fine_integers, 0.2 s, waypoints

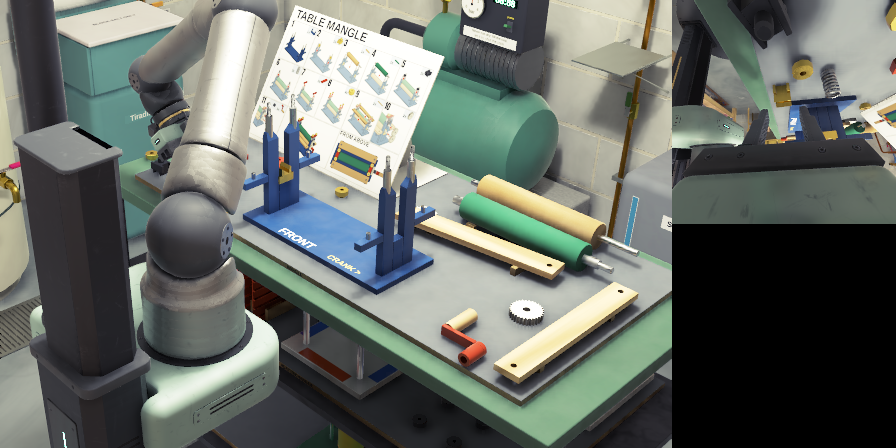R 332 334 67, 6 -67 -74, 100 5 4, 44. Base. Camera -645 -963 904, 62 61 -50, 71 -70 2
33195,33442,6748,17378,18042,-6405,4351,0,0,0

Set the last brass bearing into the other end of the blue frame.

33231,33414,6546,16800,18377,-6739,4351,1,-8,0
